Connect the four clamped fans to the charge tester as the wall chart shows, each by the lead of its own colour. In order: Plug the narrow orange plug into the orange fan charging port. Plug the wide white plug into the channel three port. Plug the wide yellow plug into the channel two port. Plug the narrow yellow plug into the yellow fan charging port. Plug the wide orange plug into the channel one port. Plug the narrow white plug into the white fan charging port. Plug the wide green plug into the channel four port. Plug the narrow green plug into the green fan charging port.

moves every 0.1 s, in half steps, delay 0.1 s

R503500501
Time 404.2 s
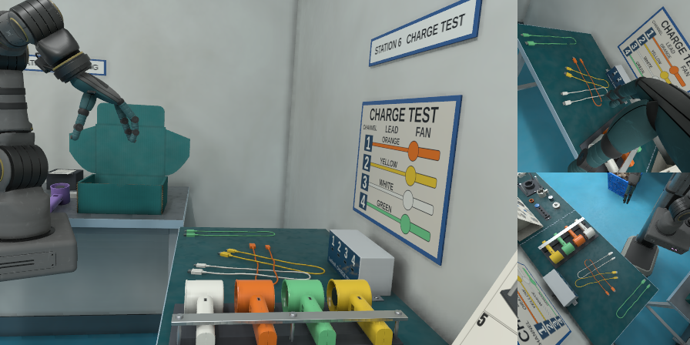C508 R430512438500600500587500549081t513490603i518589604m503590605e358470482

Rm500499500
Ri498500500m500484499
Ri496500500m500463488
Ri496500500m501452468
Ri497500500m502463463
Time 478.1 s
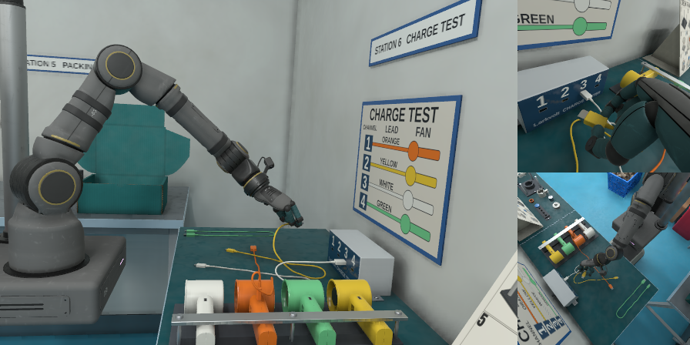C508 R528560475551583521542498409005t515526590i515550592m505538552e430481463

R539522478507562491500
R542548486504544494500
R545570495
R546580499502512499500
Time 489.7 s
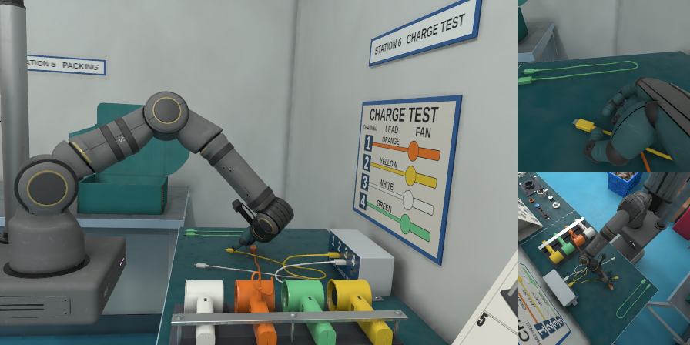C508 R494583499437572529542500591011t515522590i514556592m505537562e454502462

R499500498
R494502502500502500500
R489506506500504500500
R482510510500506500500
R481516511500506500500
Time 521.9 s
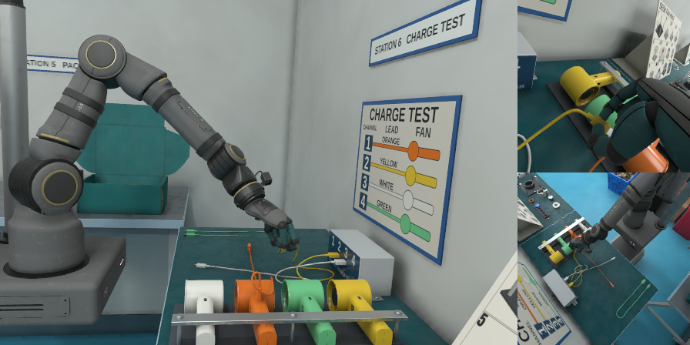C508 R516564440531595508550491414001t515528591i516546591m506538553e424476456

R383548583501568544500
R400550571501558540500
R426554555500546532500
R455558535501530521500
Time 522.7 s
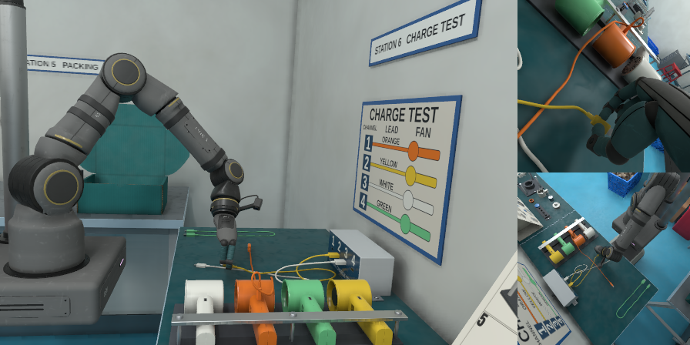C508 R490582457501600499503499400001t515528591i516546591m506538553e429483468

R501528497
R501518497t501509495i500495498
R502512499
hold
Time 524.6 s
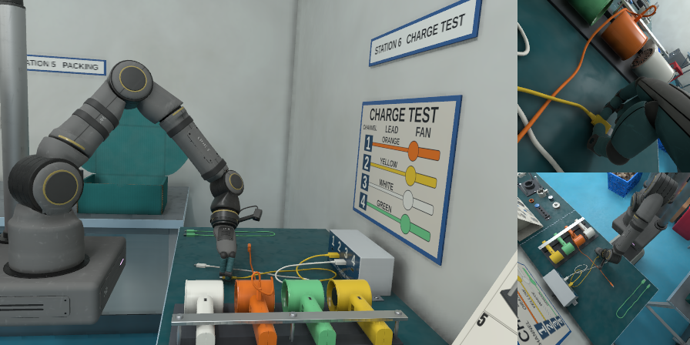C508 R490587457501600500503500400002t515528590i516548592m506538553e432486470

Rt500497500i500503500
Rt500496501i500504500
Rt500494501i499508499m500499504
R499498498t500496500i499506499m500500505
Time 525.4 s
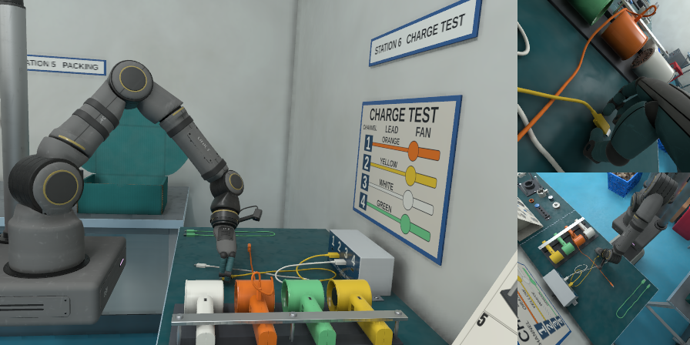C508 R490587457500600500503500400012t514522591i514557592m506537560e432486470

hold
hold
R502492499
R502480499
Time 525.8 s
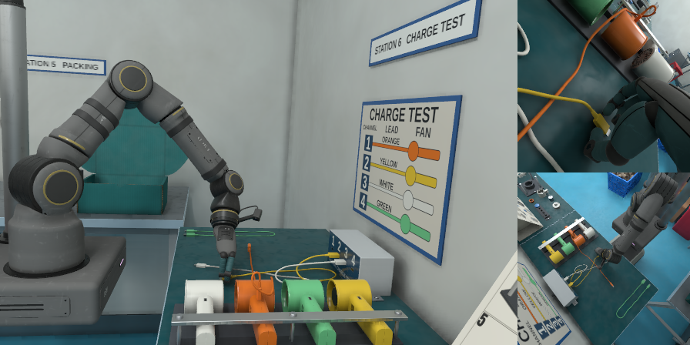C508 R490587457500600500503500400012t514523591i514557592m506537562e432486470

R502466499501496502500
R504456499501492504500
R511452500498478507500
R520452502498460511500
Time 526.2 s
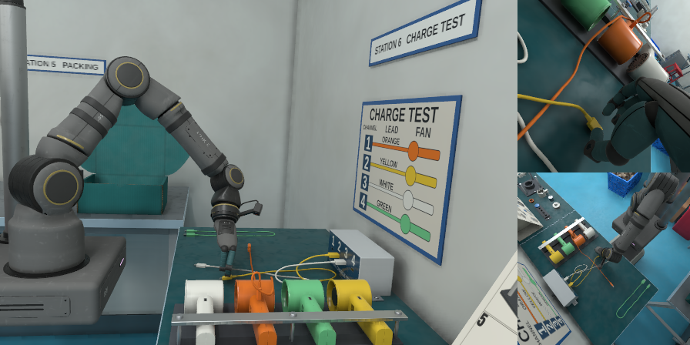C508 R490583457500600500504500400012t514523591i514557592m506537562e430484468

R527454505500440517500
R534458505503428520500
R535462505507422521500
R535466505514420521500
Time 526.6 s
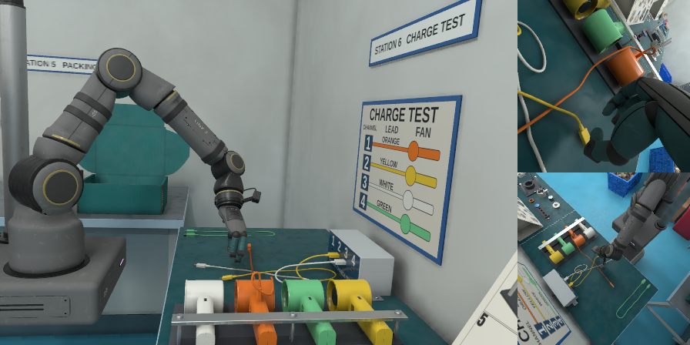C508 R494575458490600498537502407012t514523591i514557592m506537562e427479462

R533468503520422521500
R530470502524426521500
R526474502528430520500
R523478500532434519500
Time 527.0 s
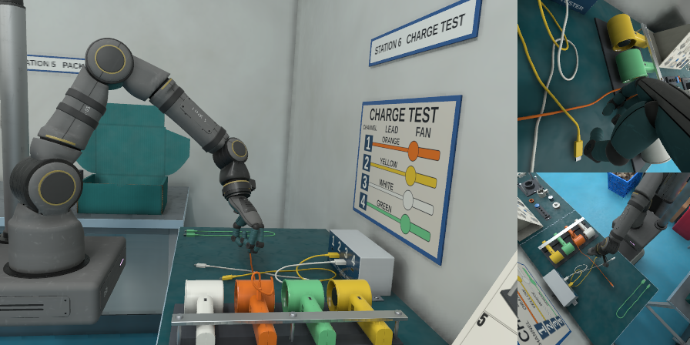C508 R499570459478597502571518432012t514523591i514557592m506537562e426476454

R521482499535440515500
R516486499537444515500
R514490497538448512500
R511492496540448512500
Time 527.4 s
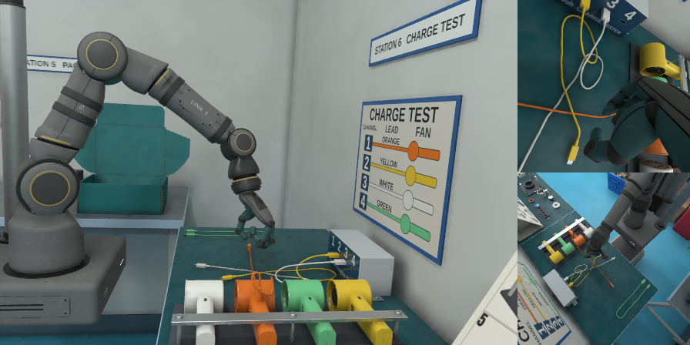C508 R501567459467594510585534460012t514523591i514557592m506537562e426475449

R509494495541448509500
R507496495543448508500
R505498496547446507500
R503502497551442508500
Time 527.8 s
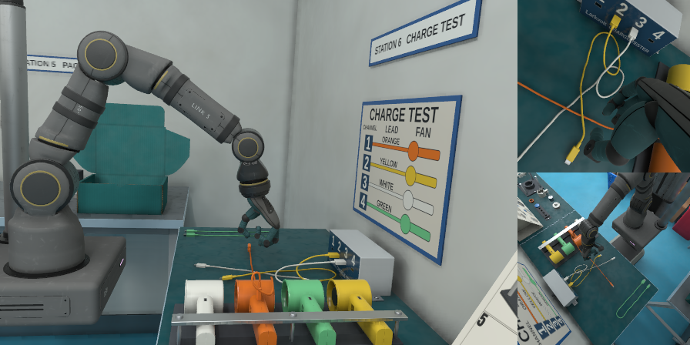C508 R502566459457588519589545494012t514523591i514557592m506537562e430476444

R501506496554440504500
R498508494556436504500
R494510494556434502500
R492514494555432500500
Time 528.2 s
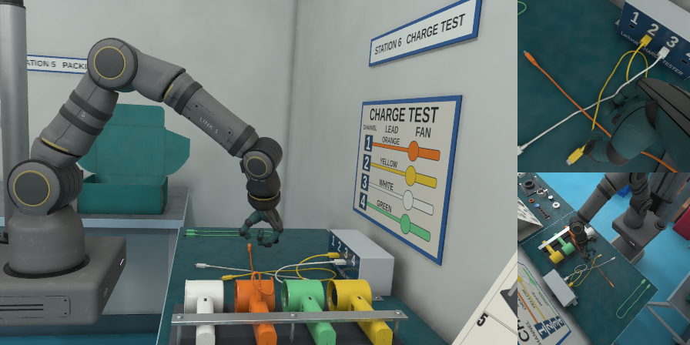C508 R502567459445579528581543541012t514523591i514557592m506537562e441482435

R487516494554430498500
R485518494550428497500
R482518496547426496500
R480520496542422494500
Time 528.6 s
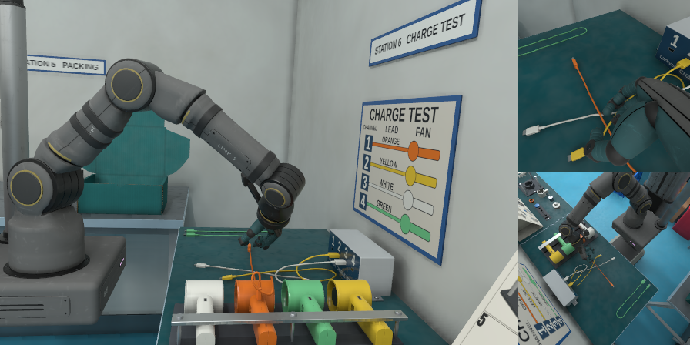C508 R500569458434571525557525579012t514523591i514557592m506537562e452493429

R478522497535422492500
R478524497529424492500
R480528498523436492500
R487536498514452493500
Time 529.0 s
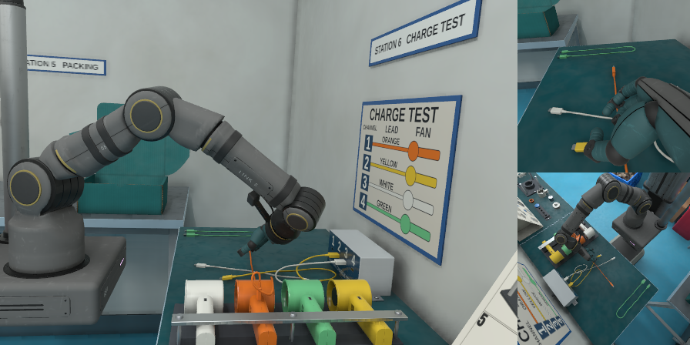C508 R496573457430570509518505598012t514523591i514557592m506537562e459503428

R491544499509470495500
R496548499
R497544499
R499536498
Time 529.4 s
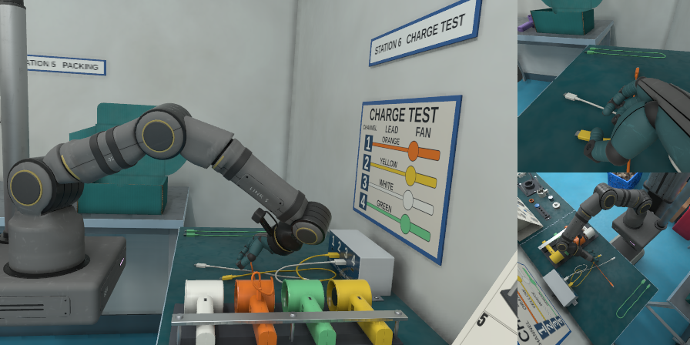C508 R495580457430572501501500600012t514523591i514557592m506537562e462509428

R499524498
hold
R500504500
hold
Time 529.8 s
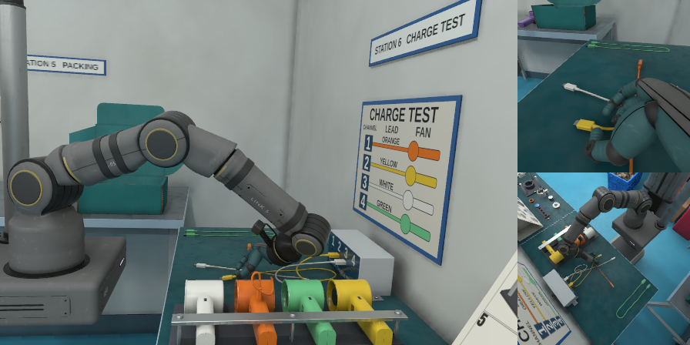C508 R495584457431572501501500600012t514523591i514557592m506537562e463511428

hold
R494500500499500492500
R487504500500500481500
R481506500498500471500
R477510502500500468500
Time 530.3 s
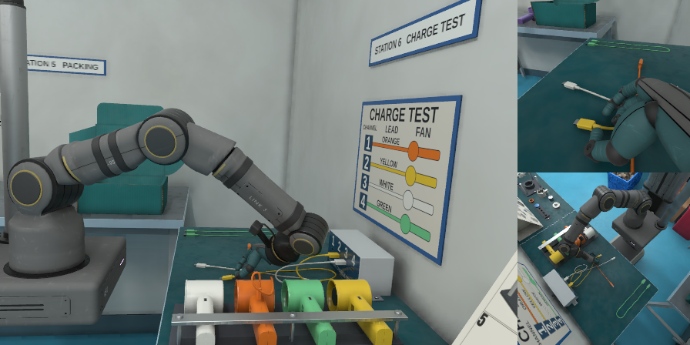C508 R494584457435576501501500600012t514523591i514557592m506537562e461506428

R482516502500500475500
R490518501
R498518501
R500512500
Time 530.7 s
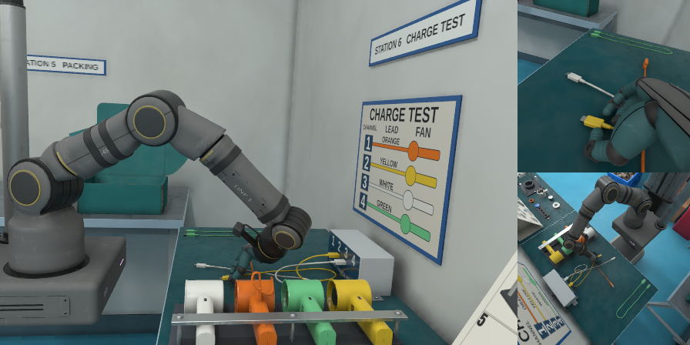C508 R491587457445583501501500600012t514523591i514557592m506537562e458501427

hold
R500504500
hold
hold
Ri500499500
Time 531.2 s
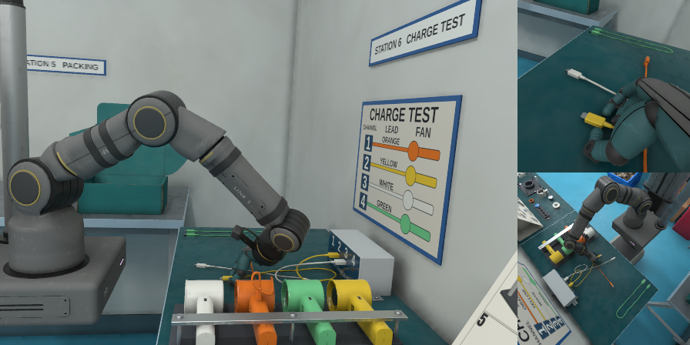C508 R491588457446584501501500600012t515523590i514557591m506537562e458502427

R500506500
Rt499500500
hold
hold
Rt499505500i500496500
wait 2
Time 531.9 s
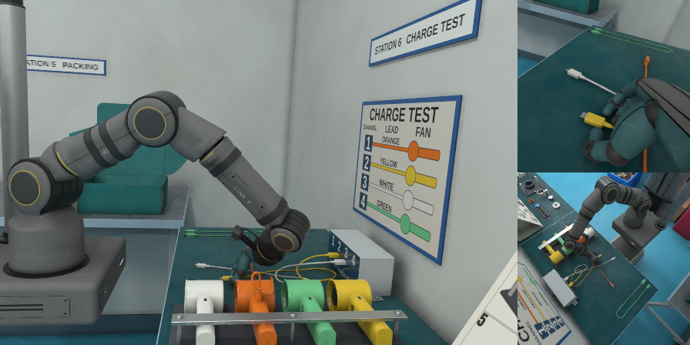C508 R491588457446584501501500600010t515523590i515554591m506537562e458502427

Ri500496501
Ri500496501
Ri500496501
R499504498t499502500i500496500
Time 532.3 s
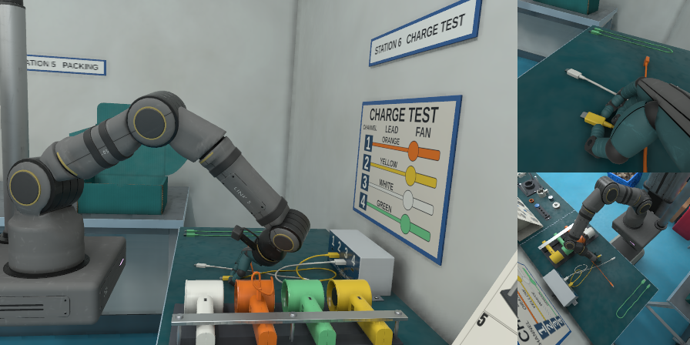C508 R491588457446584501501500600004t515527590i515550591m506537562e458502427

R499500498t499501500i500495500
R499496498i500499499
R499490498t500502498i501497498m500500498
R499480498t500505498i501496497m500500497
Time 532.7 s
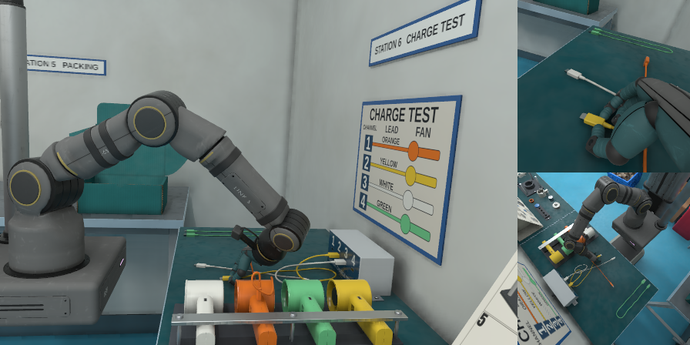C508 R491588457446584501501500600003t515527590i515549591m506537561e458502427

R500474500i501496498
R500474500t500502500i500498500m500500497
R500478500
Ri500497499m500500497
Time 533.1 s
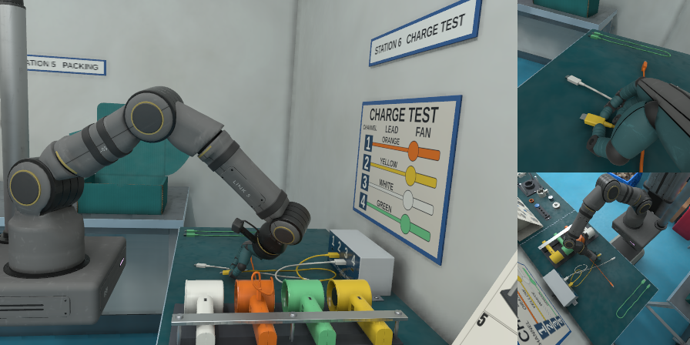C508 R491584457446584501501500600003t514528590i515549592m506537558e457500427

R500492500t500503499
hold
hold
hold
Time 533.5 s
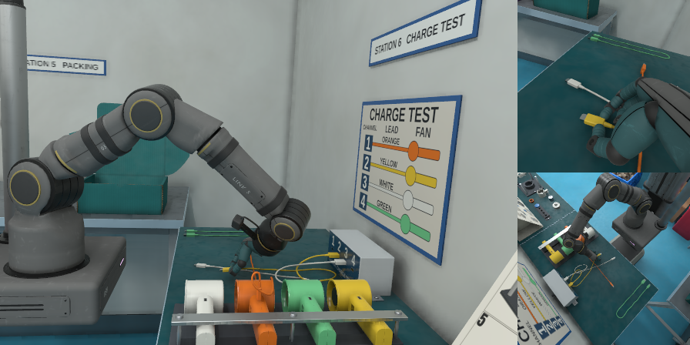C508 R491583457445584501501500600003t514528590i515548592m506537556e456499427

R501486497i501496498
R503470497499500498500t501504498i501495498m500500499
R514446493499498492500t501505498
R529428486499496484500m500501498
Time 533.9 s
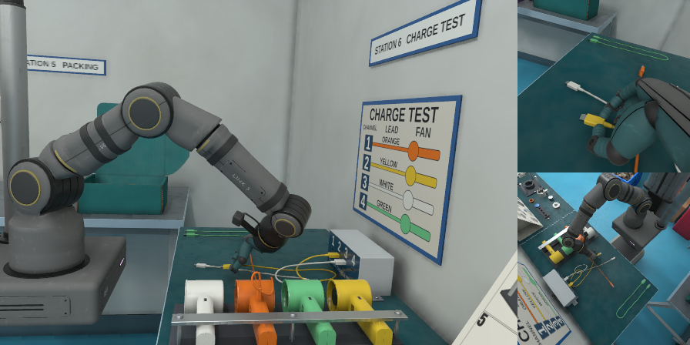C508 R492580457446584500501500600002t514528590i515548592m506537555e456498427

R560422471496492470500
R584426456494490453500
R606436444495486443500m500500499
R616444437496484434500
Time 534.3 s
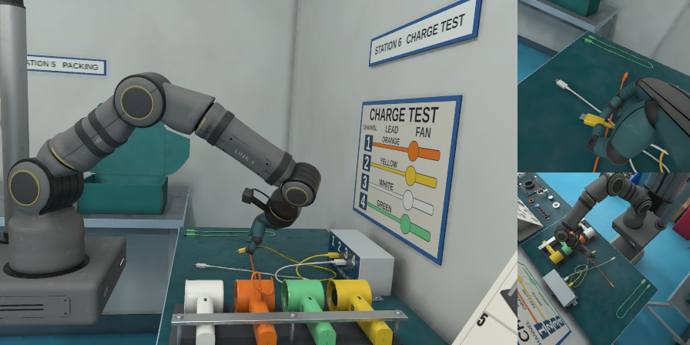C508 R505568451467594496496503600003t515528590i515548592m506538554e452494427

R620454431497484429500i501495497
R621462428500484426500t501506498i501494497
R619472421505486422500t501507497i501493496
R613482416508488419500t501508497i501492496
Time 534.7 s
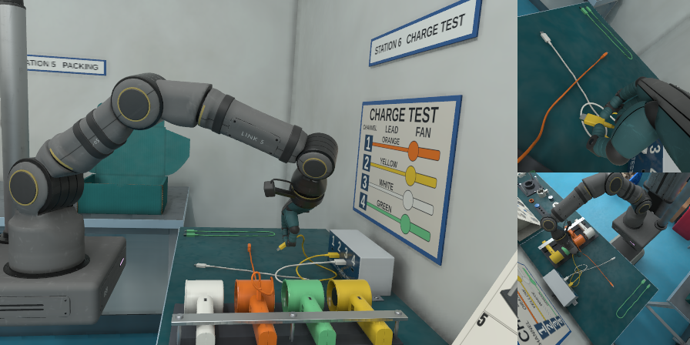C508 R523562442501600495489505599002t515528590i515548592m506538553e452495425

R603488411513492415500t501509496i502491495e490512448
R591494409517496416500t501510495i502490494
R576496408520500417500
R563500408523504420500
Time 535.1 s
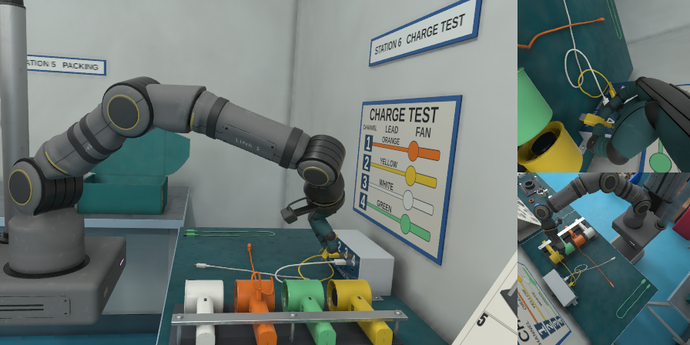C508 R542559426550587505486502599002t515528590i515548592m506538553e451498414

R548508418521506431500
R533520431518508447500
R520532453510506467500
R509540471
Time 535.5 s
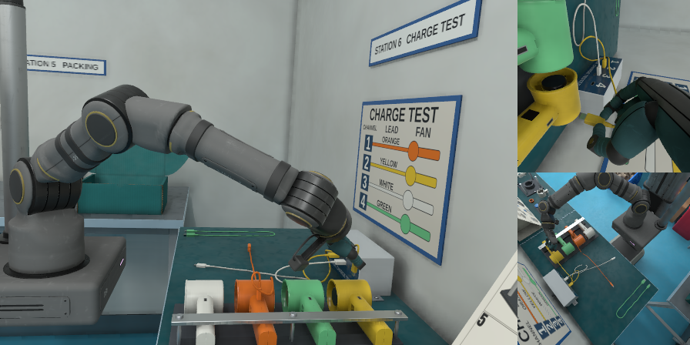C508 R550561415575566511489495599002t514528590i515548592m506538553e449504403

R504534486t501507497i501493496
R502526493t501504499i501495498m500500499
R501514497502500499500
hold
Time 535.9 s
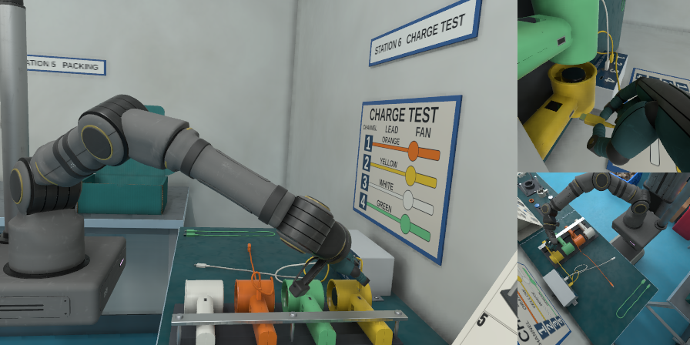C508 R551566413577563511489495599002t514528590i515548592m506538552e449507401

Ri501495497
hold
hold
R501502502503500501500
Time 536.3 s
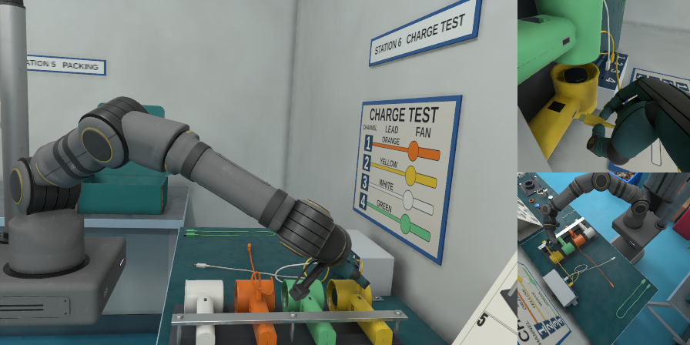C508 R551566413577563512489494599002t514528591i516548592m506538552e449507401

R503506501506498500500
R503508501509498501500
R503510501509498501500
R503508501
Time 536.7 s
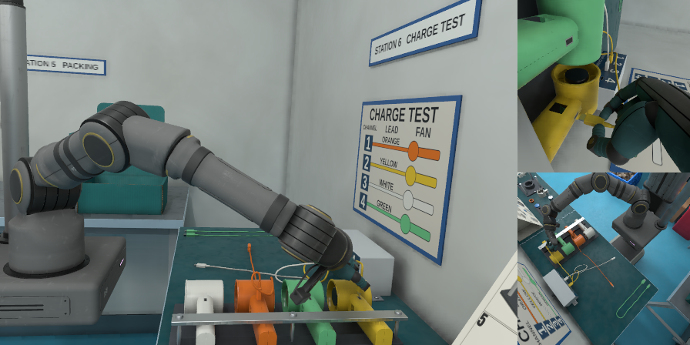C508 R551567413576563514489491599002t514528591i516548592m506538552e450509401

R501508502
R501508502
R500508500
hold
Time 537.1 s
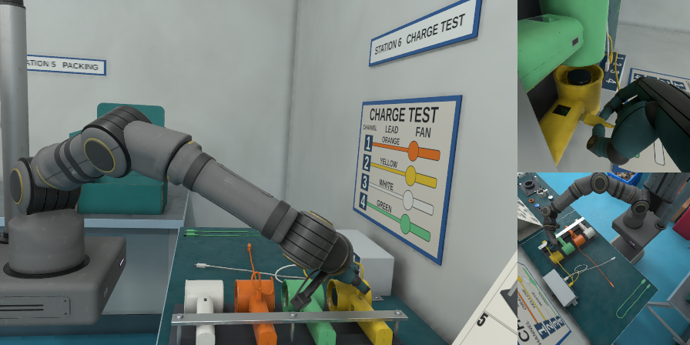C508 R551568414576563516488489599002t514528590i516548592m506538552e450511400

R497506499
Rt502506498i501494497m500500501
Rt502507497
Rt502508497i501492496
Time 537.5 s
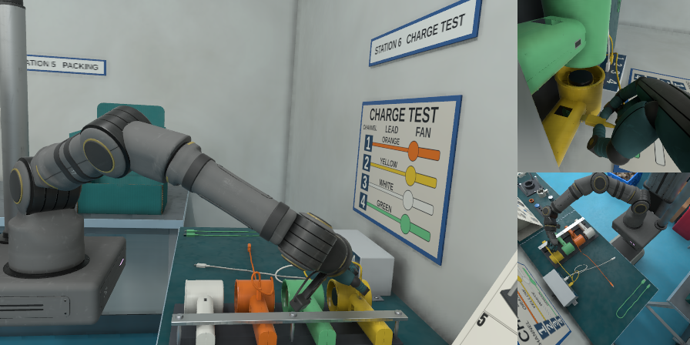C508 R551569414576563516488489599002t514528590i515548592m506538553e450511400

Rt502509496i502491495
hold
Rt502510495i502490494
hold
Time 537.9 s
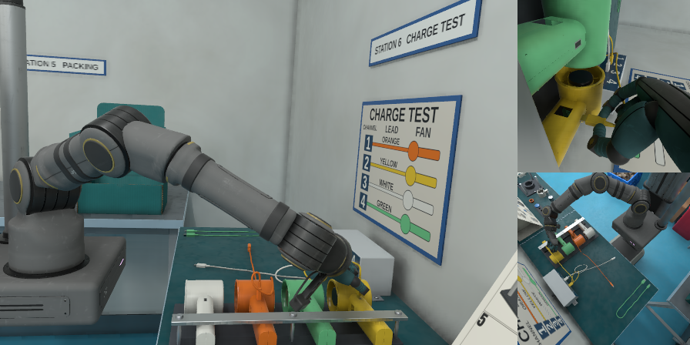C508 R551569414576563516488489599002t514528590i517548592m506538553e450511400

hold
R503504501500508500500
R500506500500514500500t504515492i503485490
R498506501500516500500t505520488i505481486
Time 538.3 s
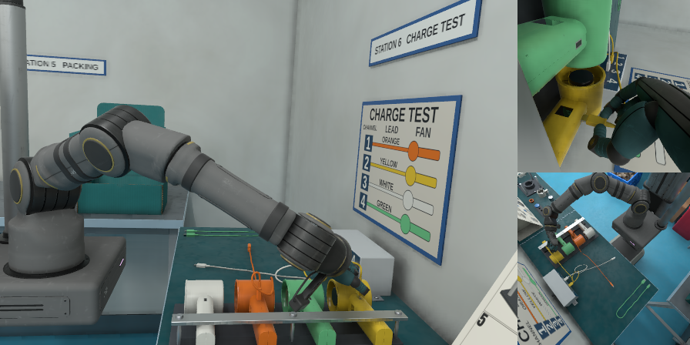C508 R551569414576563514490489599002t513528590i515548592m506538553e450511400

R496508499500512500500i505480485
R497508499500500500500t505521487
R500510500500488500500
R504510499500480500500
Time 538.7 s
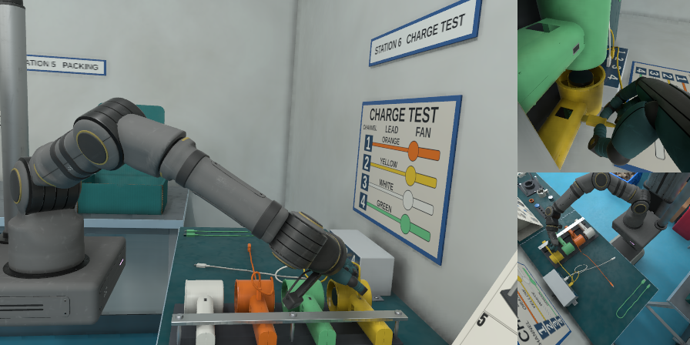C508 R550569414577562512494489599002t513529590i515548592m506538553e449509400

R504510501501478502500
R504512501501488502500
R504512501501500502500
R501512502500514500500
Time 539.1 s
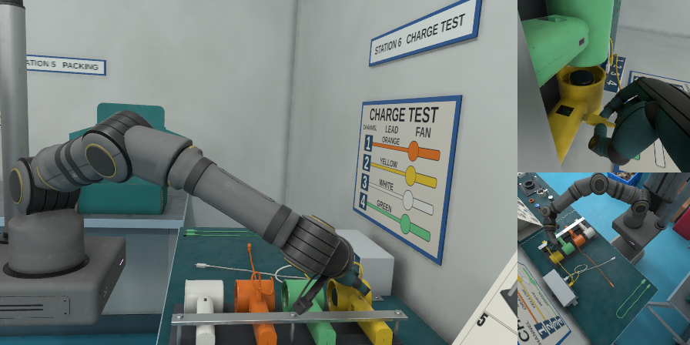C508 R551569414576563518486489598001t513529590i515548592m506538553e451513400

R498512501500520500500
R498510501500512500500
R498510501498500501500
hold
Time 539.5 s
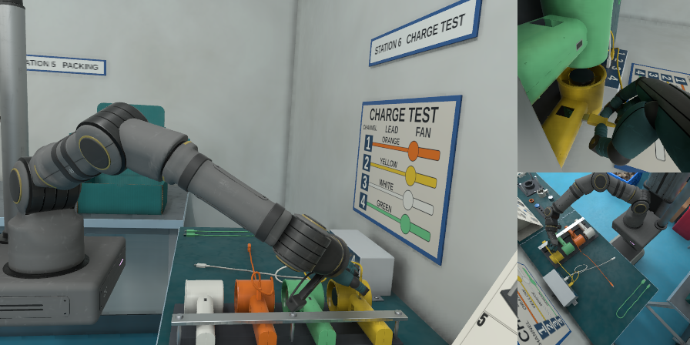C508 R551569414577562512493489599001t513529589i515548592m506538553e449510400

hold
R498510501501498502500
hold
hold
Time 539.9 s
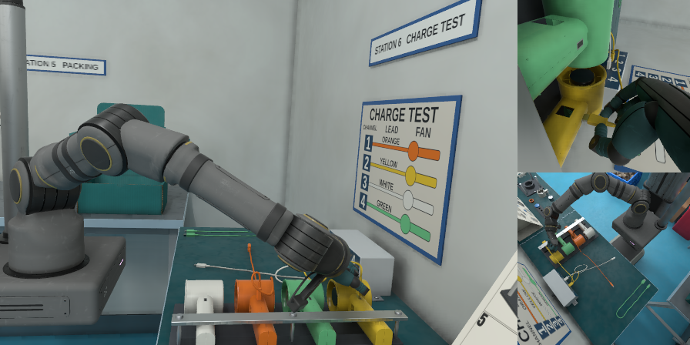C508 R551569414577562514491489599001t513529589i515548592m506538553e450510400

R500510500
Rt506520489i505480484
hold
hold
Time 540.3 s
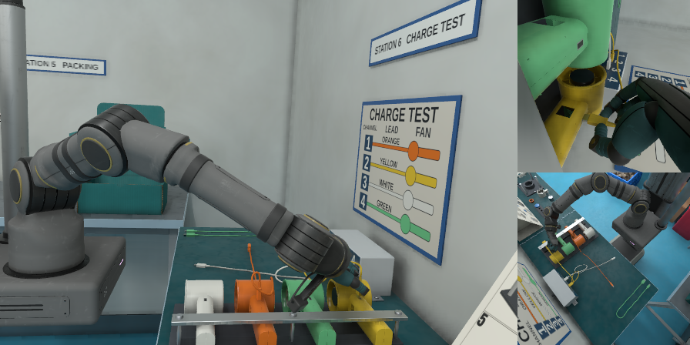C508 R551569414577562514491489599001t513529589i515548592m506538553e450510400

R500508500t506517491i505482487m500500499
R500504500t506515493i504484489
R500498500t505513494i503485490
R500494500t505512495i503486491
R500492500t505511495i503487492
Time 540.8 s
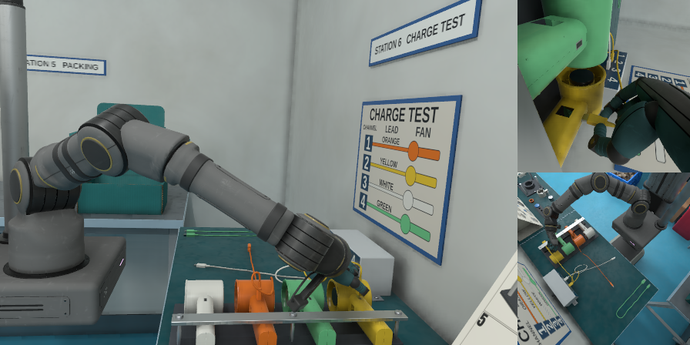C508 R551569414577563514491489599002t514529590i516548592m506538552e450510400

R500490500t504511495
Rt502507497i501491494
Rt500504499i501494497
Ri501495497
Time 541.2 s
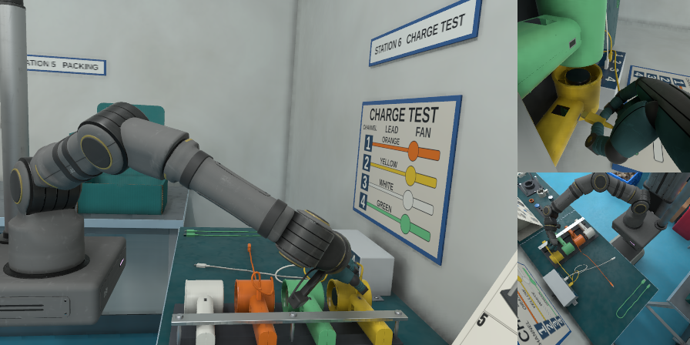C508 R551568414577563514491489599002t517528590i515548592m506538552e449510400

hold
hold
R503498501496496499500
R504500501493492498500
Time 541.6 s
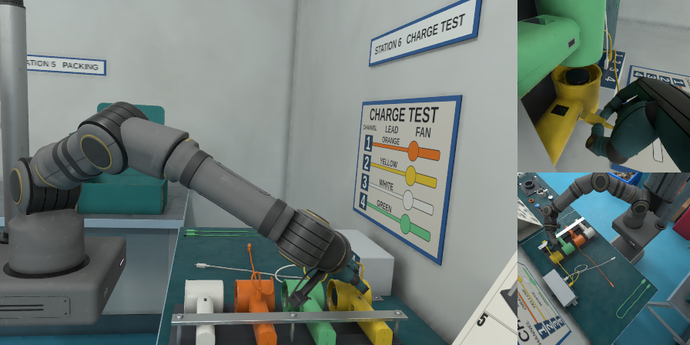C508 R551568414577563514491490599002t516528591i515548592m506538552e449509400

R506500500491490499500
R506502500491490499500
hold
R503504501
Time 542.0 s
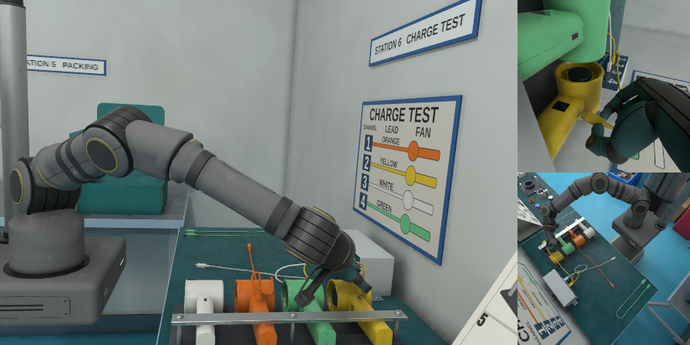C508 R552568414576563515485494599002t516528591i515548592m506538552e451511401

R500506500
R500508500
R497506499
R496506499
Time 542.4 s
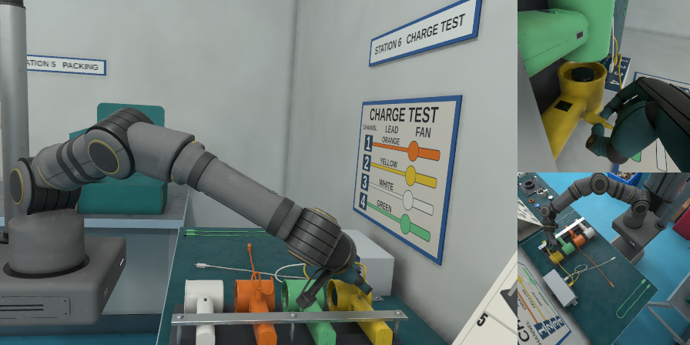C508 R552569414576563515485495599002t515528591i515548592m506538552e451511401

R494506500t501506497i501494496m500500501
Rt501507497i502493496
R496504499i502492495
Rt501508497i502491495
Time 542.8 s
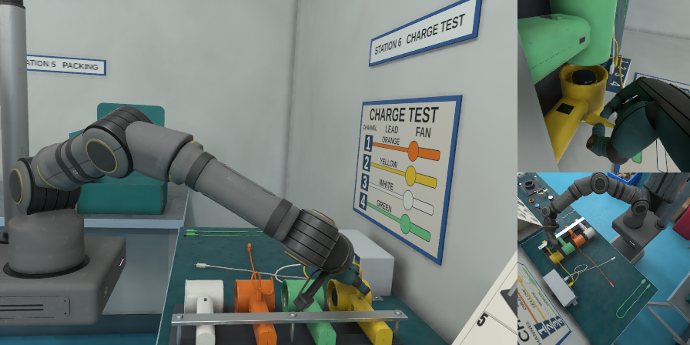C508 R551569414576563515485495599002t515528590i516548592m506538553e451511401

Rt501509496i501489494
Rt502510496i501489493
hold
Rt501510495i499490494
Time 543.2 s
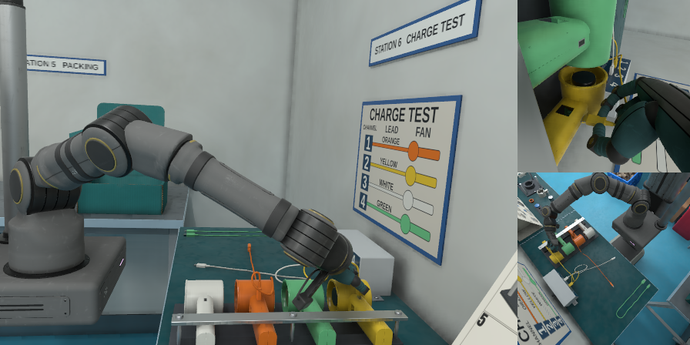C508 R551569414576563515485495599002t515529590i518548592m506538553e451511401

R501504497500504500500t502515492i500485490
R501506497500512500500t503520487i502480485
R501506497500516500500t504521487
R497506499500516500500
